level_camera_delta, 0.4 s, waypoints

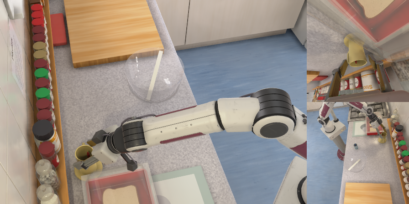R -201 1013 590, -61 76 24, -37 -1 -93, 78. Camera 1117, 1 78 62, 100 -1 0

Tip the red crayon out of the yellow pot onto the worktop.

R500500500500500500460
